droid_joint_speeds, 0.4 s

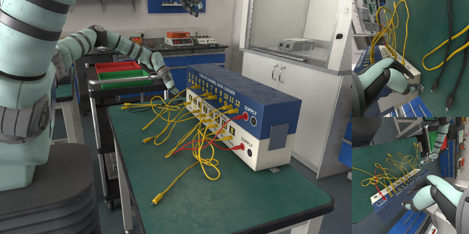R joints 169 50 -127 75 -56 89 91, 504 -97 452, 45 -38 -80, 0 90 -43, 9, tips 13 24 104, 13 54 105, 5 37 63. L joints 105 78 -122 72 -18 49 20, 635 389 65, 65 3 -76, 13 98 15, 8, tips 12 -24 105, 13 -54 105, 5 -36 62. Torso joints 176. Base. Camera 218 -733 458, 31 87 -39, 94 -34 -1

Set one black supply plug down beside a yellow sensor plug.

[0.00, 0.00, 0.00, 0.00, 0.00, 0.00, 0.00, 0.89, 0.000, 0.000, 0.000, 0.000, 0.000, 0.000, 0.000, 0.000, 0.000, -0.17, -0.14, 0.08, -0.42, -0.07, 0.34, -0.35, 0.90, 0.000, 0.000, 0.000, 0.000, 0.000, 0.000, 0.000, 0.000, 0.000, 0.000, 0.000, 0.000, 0.000]
